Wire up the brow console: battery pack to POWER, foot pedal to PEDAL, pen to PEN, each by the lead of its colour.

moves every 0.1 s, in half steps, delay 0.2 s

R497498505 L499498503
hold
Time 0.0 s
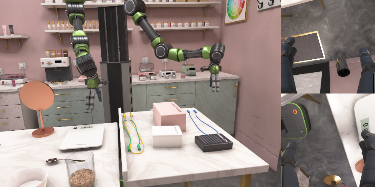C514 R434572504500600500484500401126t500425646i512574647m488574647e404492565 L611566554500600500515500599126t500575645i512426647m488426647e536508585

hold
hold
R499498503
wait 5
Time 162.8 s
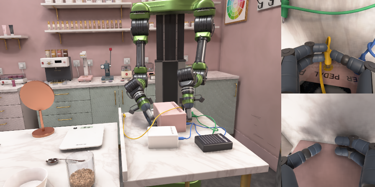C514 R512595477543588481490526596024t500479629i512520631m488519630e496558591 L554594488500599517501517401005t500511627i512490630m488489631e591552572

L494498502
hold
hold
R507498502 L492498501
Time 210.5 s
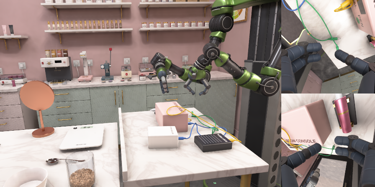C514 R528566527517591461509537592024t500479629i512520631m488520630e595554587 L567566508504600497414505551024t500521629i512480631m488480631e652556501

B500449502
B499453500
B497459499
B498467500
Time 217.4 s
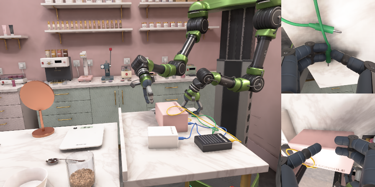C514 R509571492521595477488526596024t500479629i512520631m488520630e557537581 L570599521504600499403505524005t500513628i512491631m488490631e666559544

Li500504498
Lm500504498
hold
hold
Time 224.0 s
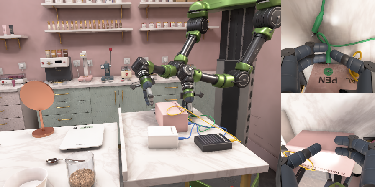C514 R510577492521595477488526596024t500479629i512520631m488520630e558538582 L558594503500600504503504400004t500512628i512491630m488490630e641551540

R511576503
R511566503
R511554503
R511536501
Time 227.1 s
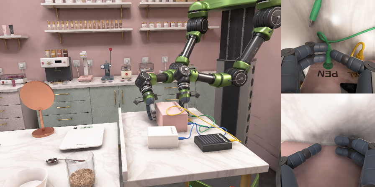C514 R513594492520595476489526596024t500479629i512520631m488520630e561541584 L554594503500600504502504400004t500512628i512491630m488490630e637548539

hold
Rm500499500
R507500502 L497496499
hold
L496496499
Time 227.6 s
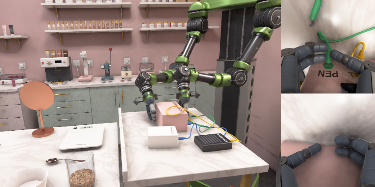C514 R513594492520595476489526596024t500479629i512520631m488520631e561541584 L554594503500600504502504400004t500512628i512491630m488490630e637548539

hold
hold
hold
Li500503498m500503499
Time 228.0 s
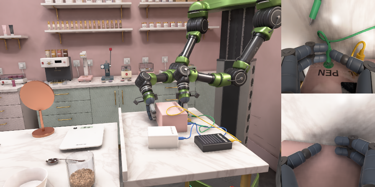C514 R513594492520595476489526596024t500479629i512520631m488519631e561541584 L553594503500600504502504400003t500511628i512491630m488491630e637548539

Lt500501500i500499499m500499499
Rm500501500 Lt500505501i500494500m500494500
Lt500507502i500493500m500493501
L500498500i500493500m500494501
Li500497500
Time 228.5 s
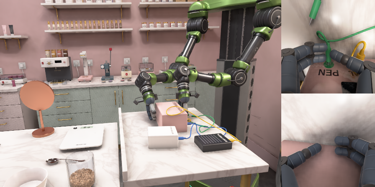C514 R513594492520595476489526596024t500479629i512520631m488520631e561541584 L553594502500600504502504400009t500514628i512488630m488488630e636548539

L504502501498500507500
L506504500497498518500
L508508499496498527500
L510508497498496532500
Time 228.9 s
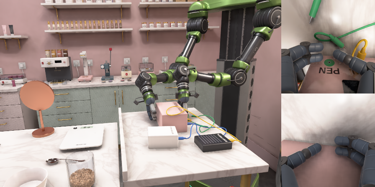C514 R513595492520595476489526596024t500479629i512520631m488520630e561541584 L553594502498600503502503400017t500518630i512483630m488483631e638549539

L508508498496496528500
hold
L504502501499498511500
hold
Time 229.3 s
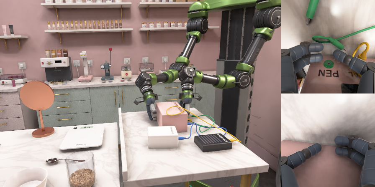C514 R513595492520595476489526596024t500479629i512520631m488520631e561541584 L553595502482598501504502400018t500518630i512483630m488483631e646553540

L503500501501500502500
hold
hold
hold
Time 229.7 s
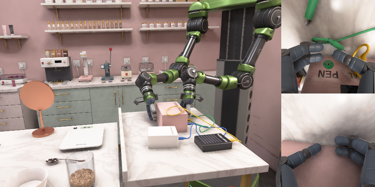C514 R513595492520595476489526596024t500479629i512520631m488520631e561541584 L553596502480598501504502400018t500518630i512483630m488483631e647553541

hold
L502500499
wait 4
R500476500t500495500i500505500m500505500 L504486501t500503500i500497500m500497500
R494454502t500490500i500510500m500510500 L507472502
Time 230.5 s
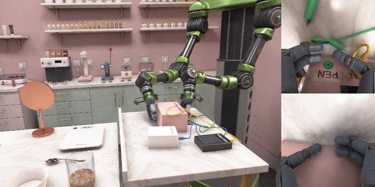C514 R513595492520595476489526596024t500479629i512520631m488520631e561541584 L553596502480598501504502400018t500518630i512483630m488483631e647553541

R490438507 L511462503500502500500
R487438519497502499500 L516460505499506498500
R482448550494504495500m500502500 L524466509498514494500i500499500
R480462582489506493500 L531472513497524490500
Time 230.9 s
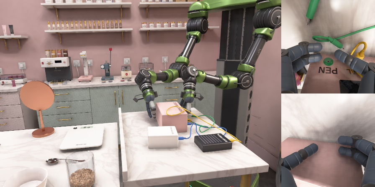C514 R512588493520595476489526596041t500470630i512528631m488529631e561541584 L554592502480598501503502400023t500521630i512481630m488481631e647554541

R483474617486506490500 L542478518496534487500
R491480635484506490500 L549482522497540484500
R514486630487502492500 L553486523497542484500
R542494611490494495500 L552490523497540484500
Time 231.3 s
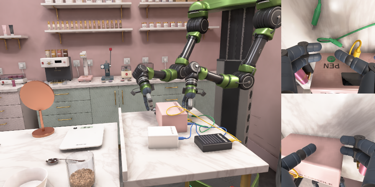C514 R509582505522593470493532594044t500469630i512530631m488530631e563547595 L559588504486599502490501400024t500521630i512480631m488480631e651555542

R575502583494486500500 L550500520499538484500
R597510559496478501500 L547508516501534483500
R596514539501478502500 L540514514501528485500
R583514524501480502500 L531514511503522489500
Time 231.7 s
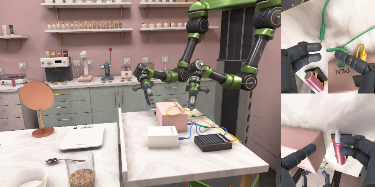C514 R515582523525590465491538592044t500469630i512530631m488530631e572554606 L567587508495600503469501405024t500521630i512480631m488480631e656557543

R555508514502486499500 L521510508
R530504507
hold
R504500501500498500500
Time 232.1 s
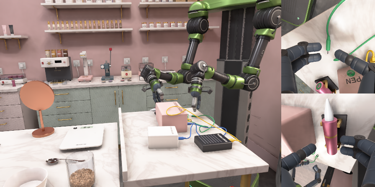C514 R528584527528591468481537591044t500469630i512530631m488530631e578557609 L572589510502600504458505409024t500521630i512480631m488480631e659558544

hold
hold
L502516499
L502534499
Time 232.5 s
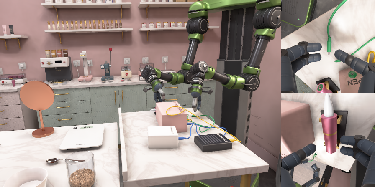C514 R528584527528591469480537591044t500469630i512530631m488530631e578557609 L572589510502600504458505409024t500521630i512480631m488480631e659558544

L502546499501500497500
L502544499
L503542501
L503536501
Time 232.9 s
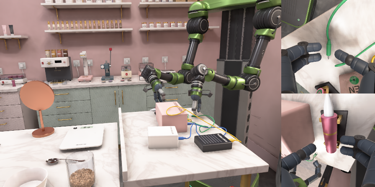C514 R528584527528591469480537591044t500469630i512530631m488530631e578557609 L572595509503600505458506409024t500521630i512480631m488480631e659558544

L503526501
hold
Lt500501501
L503510503500500500500
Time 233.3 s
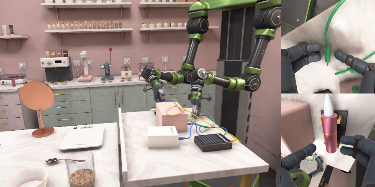C514 R528584527528591469480537591044t500469630i512530631m488530631e578557609 L572599509503600505458505409023t500520628i512480631m488480631e660558544

Lt500502502
Lt500503502
Lt500499502i500504500m500505500
Lt500497502i500505500
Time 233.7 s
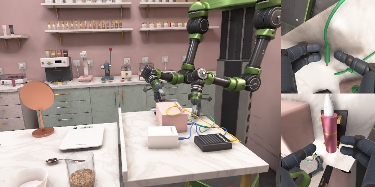C514 R528584527528591469480537591044t500469630i512530631m488530631e578557609 L572599509502600504458504409022t500519628i512480631m488481631e660558544

Li500505500m500505500
Lt500497502i500505500m500505500
L506508505t500497502i500505500m500505500
Lt500497501i500505500m500505499
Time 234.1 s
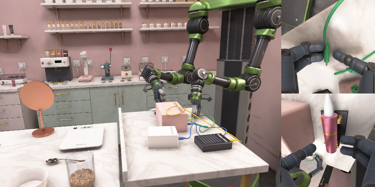C514 R528584527528591469480537591044t500469630i512530631m488530631e578557609 L572599509502600504458504409013t500516628i512486631m488487631e660558544

Lt500497501i500505500m500506499
Lt500497501i500505500m500505500
Lt500501501i500501500m500500499
Lt500499500i500501499m500501499
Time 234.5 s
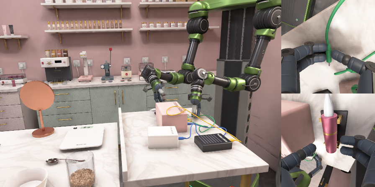C514 R528584527528591469480537591044t500469630i512530631m488530631e578557609 L572599509502600504458504409006t500513628i512491631m488491631e660558544

Lt500497499i500502498m500502498
Lt500496498i500503497m500503498
Li500503498
Lm500503498
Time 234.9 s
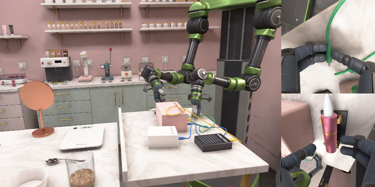C514 R528584527528591469480537591044t500469630i512530631m488530631e578557609 L572599509502600504458505409005t500513627i512491630m488491630e660558544

hold
Lt500497500m500503499
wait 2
L505502503
L505500503
L504492507
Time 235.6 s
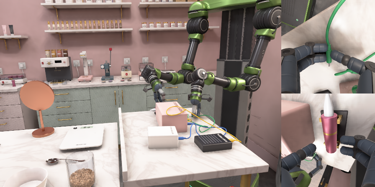C514 R528584527528591469480537591044t500469630i512530631m488530631e578557609 L572599509502600504458505409005t500513627i512491630m488491630e660558544

L503486510502498499500
L502480512
L501476516500496500500
L499476536500490500500
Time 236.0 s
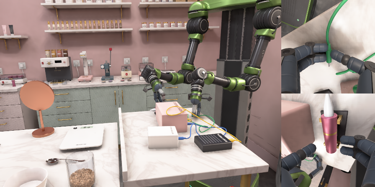C514 R528584527528591469480537591044t500469630i512530631m488530631e578557609 L572598510503600505459506409005t500513628i512491630m488491630e660558544

L498478559498482501500
L496480581500474500500
L496482592500470500500
L491482597500466500500
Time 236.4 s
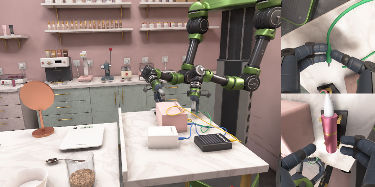C514 R528584527528591469480537591044t500469630i512530631m488530631e578557609 L571594518502600505466505406005t500513628i512491630m488491630e659558546

L482484594498464501500
L464488577498462501500
L446492553500460500500
L433498521500462500500
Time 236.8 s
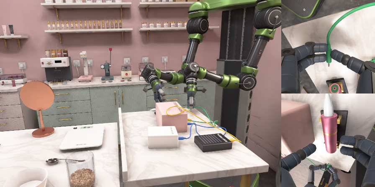C514 R528584527528591469480537591044t500469630i512530631m488530631e578557609 L568592532501600504484504401005t500513628i512491630m488491630e655557549

L429500495500466500500
L435502481500472500500
L444502476500478500500
L463502482
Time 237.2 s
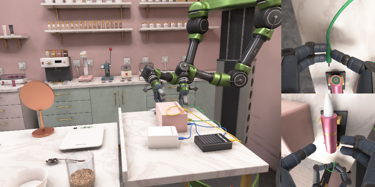C514 R528584527528591469480537591044t500469630i512530631m488530631e578557609 L557592534500600504504504400005t500513628i512491630m488491630e642552550

L482500491501492502500
hold
hold
L502498499
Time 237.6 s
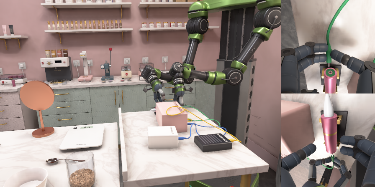C514 R528584527528591469480537591044t500469630i512530631m488530631e578557609 L553593532500600504510504401005t500513628i512491630m488491630e637549549

hold
R502502499
R505516496500502500500
R506534494
R508548491
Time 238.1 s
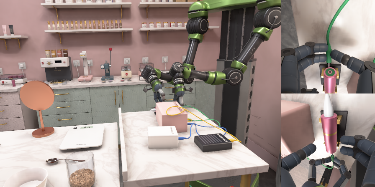C514 R528585527528591469481537591044t500469630i512530631m488530631e579557609 L552593532500600504510504401005t500513628i512491630m488491630e637549549

R506550492501502502500
R505536494
hold
hold
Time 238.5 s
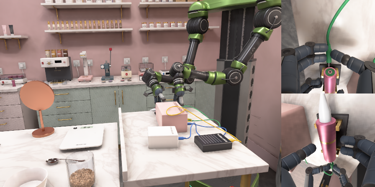C514 R528592525528591469481537591044t500469630i512530631m488530631e580557609 L552593532500600504510504401005t500513628i512491630m488491630e637549549

hold
hold
Rt500504500i500496500m500496500
Rt500505500i500495500m500495500
Rt500505500i500495500m500495500
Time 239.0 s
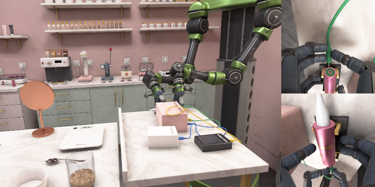C514 R528593525527591469482537591040t500471630i512528631m488528631e580557609 L552593532500600504510504401005t500513628i512491630m488491630e637549549

Rt500505500i500495500m500495500
Rt500505500i500495500m500495500
Rt500505500i500495500m500495500
Rt500499500i500495500m500495500
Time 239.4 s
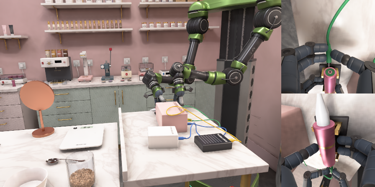C514 R528593525527591469482537591030t500476630i512523631m488523631e580557609 L552593532500600504510504401005t500513628i512491630m488491630e637549549

Ri500498500m500499500
Rt500508496i500495498m500495498
Rt500518490i500491495m500490495
Rt500522486i500486492m500486492
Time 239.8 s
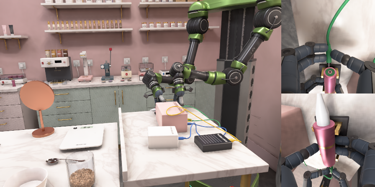C514 R528593525527591469482537591025t500478629i512520631m488520631e580557609 L552593532500600504510504401005t500513628i512491630m488491630e637549549

Rt500519488
Ri500485492m500484492
Rt500518490
hold
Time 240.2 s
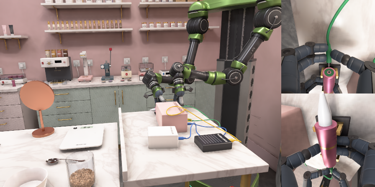C514 R528593525528591469482537591023t500480627i512520630m488520630e580557609 L552593532500600504510504401005t500513628i512491630m488491630e637549549

hold
L496496499499500492500
L491494497500502485500
L484492497500502479500
R502498499 L486492496502502479500
L491492497
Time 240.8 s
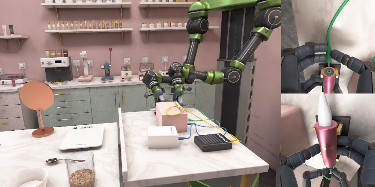C514 R528593525527591469482537591023t500480627i512520630m488520630e580557609 L551592531507600504510504401005t500513628i512491630m488491630e632546549

Rt500517491i500484492
hold
L502498499
hold
